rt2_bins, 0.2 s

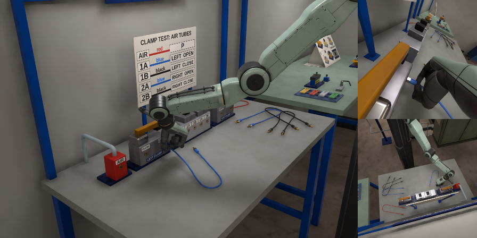R 664 -108 48, 20 -4 -98, -63 -77 -10, 0, tips 22 47 129, 25 64 130, 8 54 76, -13 52 68. Base. Camera 509 1103 689, 9 -92 -38, -100 -8 -2

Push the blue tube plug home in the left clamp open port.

0 126 129 128 128 128 128 255 128 128 128 128 128 128 128 128 128 128 128 128 128 128 128
